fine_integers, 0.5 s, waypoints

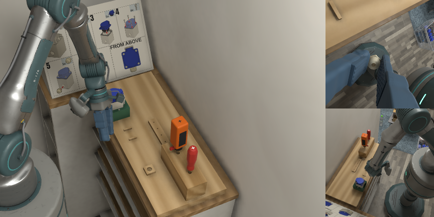R 389 86 98, -12 -46 -88, -76 -54 38, 18. Base. Camera -154 -936 1503, 41 54 -74, 82 -57 4
38942,8586,9769,23953,-11464,1325,1753,0,0,0

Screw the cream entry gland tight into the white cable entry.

37923,13951,10135,23527,-2439,3284,1437,1,0,0
